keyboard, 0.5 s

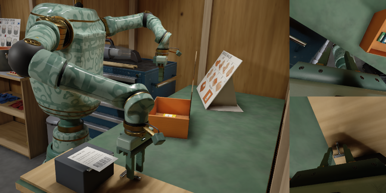R -15 416 638, 0 100 0, -55 0 -83, 34. L 96 303 1329, 0 100 0, -18 0 -98, 44. Base. Camera 450, 1 29 96, 100 -3 0

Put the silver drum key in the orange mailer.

R> f7 e1 x34
